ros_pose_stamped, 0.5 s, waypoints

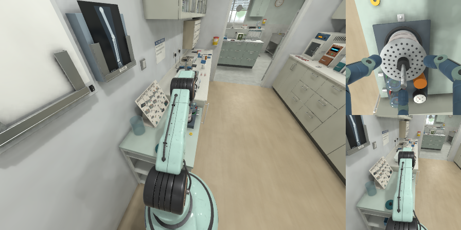R -140 -666 200, 1 0 -100, 64 -77 0, 71, tips 0 -45 147, 37 21 147, -37 21 147. Base. Head -89 41. Camera -30 126 774, 1 -75 -66, -100 -2 0
pose: {position: {x: -0.1404, y: -0.6656, z: 0.1999}, orientation: {x: -0.940, y: -0.342, z: -0.003, w: 0.000}}
gripper: {position: 0.0707}
thumb: {thumb_x: 0.0000, thumb_y: -0.0448, thumb_z: 0.1469}
index: {index_x: 0.0370, index_y: 0.0211, index_z: 0.1475}
middle: {middle_x: -0.0371, middle_y: 0.0211, middle_z: 0.1472}
base: {forward: 0.0000, left: 0.0000, turn_left: 0.000}
head: {pan: -1.555, tilt: 0.716}

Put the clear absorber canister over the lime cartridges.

pose: {position: {x: -0.1106, y: -0.6551, z: 0.2999}, orientation: {x: -0.940, y: -0.342, z: -0.004, w: 0.001}}
gripper: {position: 0.1258}
thumb: {thumb_x: 0.0000, thumb_y: -0.0704, thumb_z: 0.1469}
index: {index_x: 0.0616, index_y: 0.0352, index_z: 0.1470}
middle: {middle_x: -0.0615, middle_y: 0.0352, middle_z: 0.1470}
base: {forward: -0.0002, left: 0.0002, turn_left: 0.000}
head: {pan: -1.553, tilt: 0.716}
